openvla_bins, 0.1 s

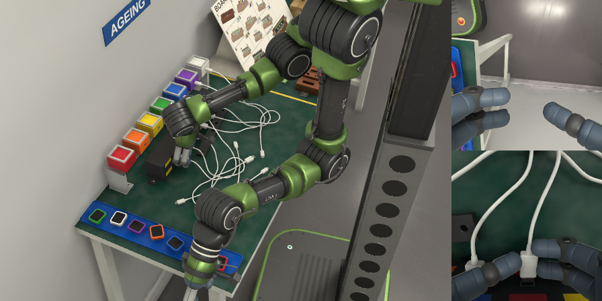R -117 27 1721, -7 70 71, -31 66 -68, 10, tips 0 -13 129, 12 12 130, -12 15 131. L -59 314 1272, -7 67 74, -42 66 -63, 29, tips 0 24 130, 12 -23 130, -12 -23 131. Base. Camera 1292, 0 -69 -72

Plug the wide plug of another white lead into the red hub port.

127 128 129 128 128 128 0 128 128 128 128 128 128 128 128 128 128 128 128 128 128 128 60 128 128 128 128 128 128 128 128 128 128 128 128
